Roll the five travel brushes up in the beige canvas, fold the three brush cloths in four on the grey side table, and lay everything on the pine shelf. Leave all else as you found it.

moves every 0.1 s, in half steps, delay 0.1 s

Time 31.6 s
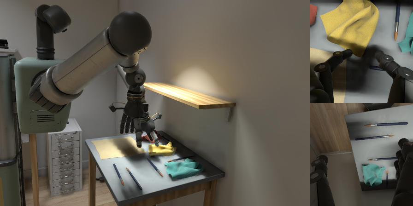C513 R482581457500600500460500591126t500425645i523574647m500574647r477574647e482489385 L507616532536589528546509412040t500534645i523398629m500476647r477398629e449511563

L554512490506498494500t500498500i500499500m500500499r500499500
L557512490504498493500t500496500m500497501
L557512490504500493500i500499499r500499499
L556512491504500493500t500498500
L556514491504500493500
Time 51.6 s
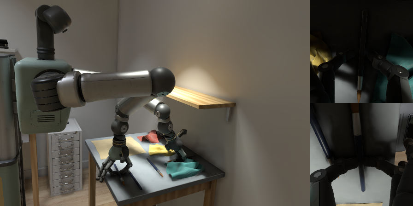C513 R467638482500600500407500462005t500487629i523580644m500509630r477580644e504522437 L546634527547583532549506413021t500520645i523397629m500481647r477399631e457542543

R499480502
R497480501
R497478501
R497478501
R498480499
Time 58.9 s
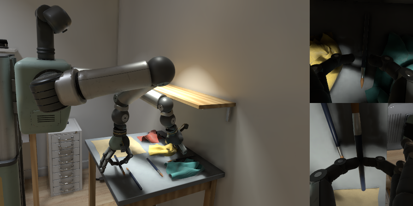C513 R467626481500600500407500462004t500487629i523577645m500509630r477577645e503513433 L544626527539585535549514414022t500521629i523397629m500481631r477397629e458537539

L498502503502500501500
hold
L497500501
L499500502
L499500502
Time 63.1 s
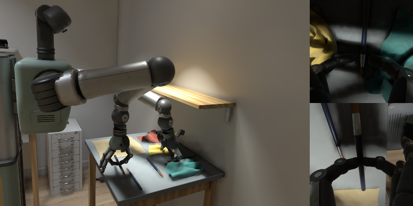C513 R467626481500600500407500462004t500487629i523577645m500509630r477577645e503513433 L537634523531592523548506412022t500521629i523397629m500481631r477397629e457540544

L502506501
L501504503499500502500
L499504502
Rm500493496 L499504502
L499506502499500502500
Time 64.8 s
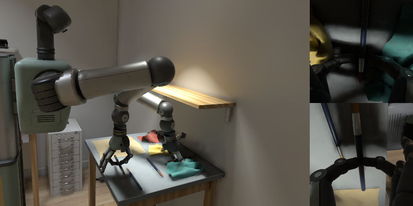C513 R467626481500600500407500462004t500487629i523577645m500509630r477577645e503513433 L538638523529593522548506412022t500521629i523397629m500481631r477397629e458544541

Lt500495500m500505500
hold
Lm500505500
Lt500497500m500505500
Lt500497500m500505500
Lt500497500m500505500
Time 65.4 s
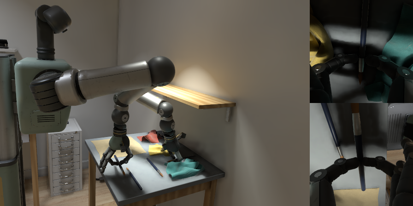C513 R467626481500600500407500462004t500487629i523577645m500509630r477577645e503513433 L538638523529593522548506412010t500516629i523397629m500488631r477397629e458544541

Lt500496500m500505500
Lt500496500m500505500
Lt500499499i500501501m500503498r500501501
L496500502t500497498i500505504m500507496r500503503
Li500506505r500505505
Lt500496498i500506505r500506505
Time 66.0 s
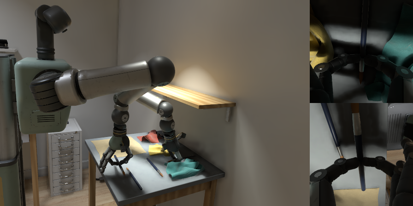C513 R467626481500600500407500462004t500487629i523577645m500509630r477577645e503513433 L538638523529593522548506412004t500514629i523398630m500491631r477398629e458544541

L497500501i500506505r500506505
Li500506505r500506505
Li500507505m500507497r500506505
Li500507505m500507496
hold
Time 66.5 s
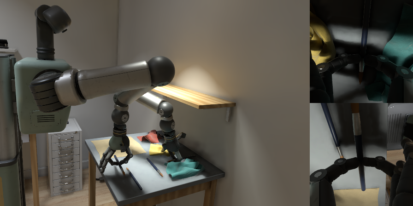C513 R467626481500600500407500462004t500487629i523577645m500509630r477577645e503513433 L538638523528593522548507412004t500513629i523407637m500492631r477400632e458544541

Li500506503r500507505
hold
L497500501
Li500506503
Li500507504r500506505
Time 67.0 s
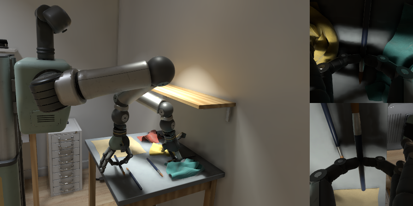C513 R467626481500600500407500462004t500487629i523577645m500509630r477577645e503513433 L537638523528593523548507412004t500513629i523414641m500492631r477402633e458543540

hold
hold
L497496501498500499500r500507505
L497492501497500498500r500509506
L497488498
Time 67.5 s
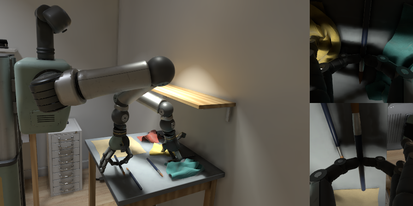C513 R467626481500600500407500462004t500487629i523577645m500509630r477577645e503513433 L537637523528593523548508412004t500513629i523420644m500492631r477404635e458543540

L494486498
L491484496r500507504
L488484497t500497498i500499499m500505497r500506504
L486486496t500498499i500495497m500504498r500504502
L485486497i500492496r500500499
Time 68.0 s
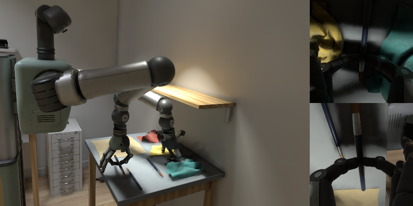C513 R467626481500600500407500462004t500487629i523577645m500509630r477577645e503513433 L536634522529593522548506412004t500513629i523421645m500492631r477414641e457541544

L486488496i500492495r500497498
L486488496i500493496r500495497
L489490498
L493492500
Li500498499r500498499
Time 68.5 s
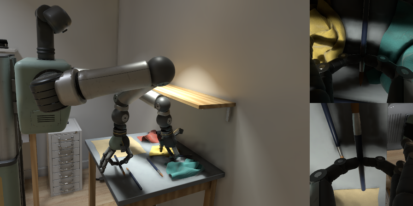C513 R467626481500600500407500462004t500487629i523577645m500509630r477577645e503513433 L533632521529593522548506412004t500514629i523411639m500492631r477412640e457538546

hold
L497498501
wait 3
L496498499
L491500496
L488502497499500502500
L488502497
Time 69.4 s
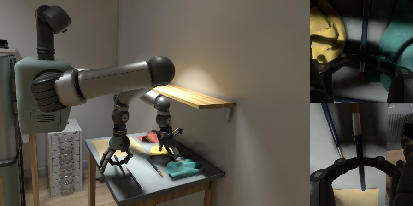C513 R467626481500600500407500462004t500487629i523577645m500509630r477577645e503513433 L532631521529593522548506412004t500514629i523409638m500492631r477410639e457538547

L489500495497500501500
L487500494497500501500
L488502497
L488502497499500502500
L489502495
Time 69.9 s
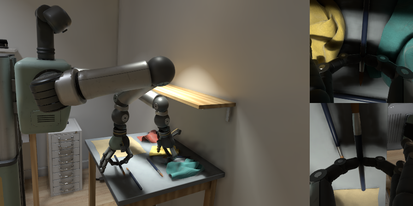C513 R467626481500600500407500462004t500487629i523577645m500509630r477577645e503513433 L530632519528594520548505412004t500514629i523409638m500492631r477410639e457539548

L489500495497500501500
L486500496496500502500
Rt500503499m500493495 L488502497
L489502495499498502500
L487502494499498502500
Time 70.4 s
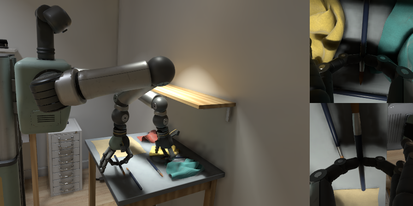C513 R467626482500600500407500462004t500487629i523577645m500509630r477577645e503513433 L527633518526595518547504412004t500514629i523409638m500492631r477410639e457539549

L487502494499500502500
L488504497
L489504498497500501500
L491506496
L492508497
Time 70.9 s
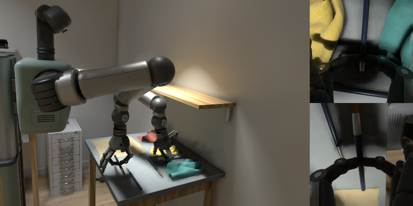C513 R467626481500600500407500462004t500487629i523577645m500509630r477577645e503513433 L525635517525595517548503412004t500514629i523409638m500492631r477410639e456540550

L494508498
L494508498
L497496501
hold
Lt500497499i500502501r500503502
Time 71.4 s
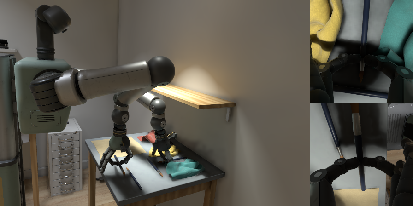C513 R467626481500600500407500462004t500487629i523577645m500509630r477577645e503513433 L524636516524595518548504412004t500514629i523409638m500492631r477407637e456541550

hold
hold
hold
Lt500497498
L497498501500500500500t500500499i500495497m500500499r500498498
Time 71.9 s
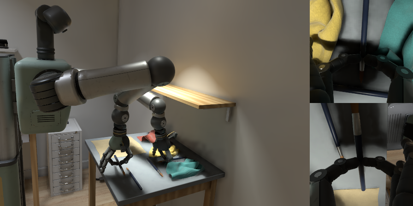C513 R467626481500600500407500462004t500487629i523577645m500509630r477577645e503513433 L524636516524595517548503412003t500513630i523411639m500492631r477409638e456540550

Lt500504500i500489492m500493500r500492494
Lt500507500i500488491m500490500r500489491
Li500490492m500490500
Lr500494495
Lt500502499
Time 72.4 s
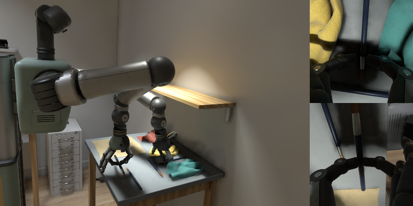C513 R467626481500600500407500462004t500487629i523577645m500509630r477577645e503513433 L524636516524595517548504412016t500518630i523400631m500484631r477400631e456540550

hold
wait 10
L499500502
L502500504
L506498506
L507498507
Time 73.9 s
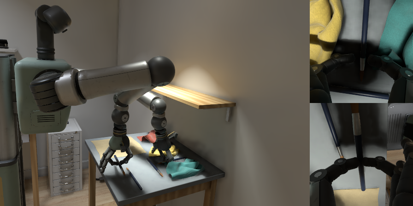C513 R467626481500600500407500462004t500487629i523577645m500509630r477577645e503513433 L525636516524595517548503412021t500520628i523398629m500482630r477397629e456541550

L507498507499500502500
L507498504
L507498504
L507498507
L507498507
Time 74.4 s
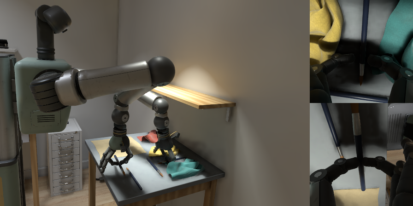C513 R467626481500600500407500462004t500487629i523577645m500509630r477577645e503513433 L527636518523596517548504412021t500520628i523398629m500482630r477397629e457541549

L507498507
L506498506
L506498506499498502500
L508498505
L508498505
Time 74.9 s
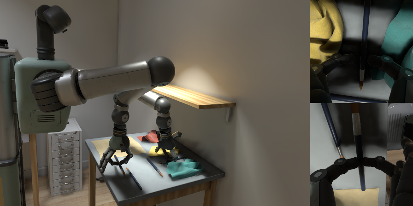C513 R467626481500600500407500462004t500487629i523577645m500509630r477577645e503513433 L530636520522596516549504413021t500520628i523398629m500482630r477397629e457541547

L506498506
L506500506
L506502506
L506502506
L506504506
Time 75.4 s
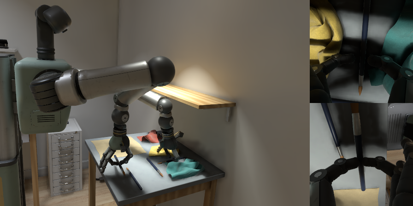C513 R467626481500600500407500462004t500487629i523577645m500509630r477577645e503513433 L532636521522596516549503413021t500520628i523398629m500482630r477397629e457542545

L504504505
L502506501
L500508500
L499510502
L498510503
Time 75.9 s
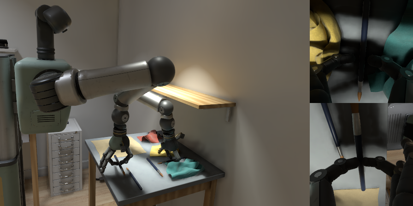C513 R467626481500600500407500462004t500487629i523577645m500509630r477577645e503513433 L534639521522596516549504413020t500520628i523398629m500482630r477397628e457543543

L497498501t500501501r500501501
L496496502t500501502
hold
hold
Lr500501501
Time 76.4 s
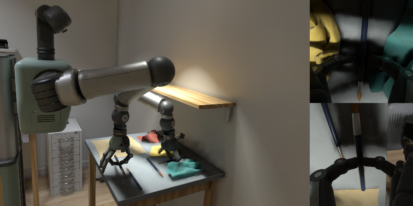C513 R467626481500600500407500462004t500487629i523577645m500509630r477577645e503513433 L534638521522596516549504413021t500520629i523398629m500482630r477397629e457543543

hold
Lt500499500m500501500
Lt500495500m500504500
Lm500505500
hold
Lt500497500m500505500
Lt500497500m500505500
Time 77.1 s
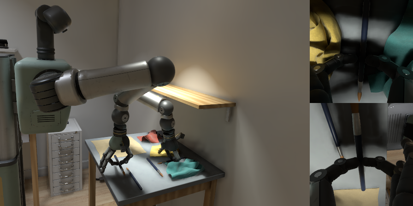C513 R467626481500600500407500462004t500487629i523577645m500509630r477577645e503513433 L534638522522596516549504413012t500516629i523398629m500486630r477397629e457543543

Lt500497500m500505500
Lt500496500m500505500
Lt500501500m500502500
Lt500499499i500501501m500503498r500502501
L497502501t500497498i500506505m500506497r500505504
Lr500506505
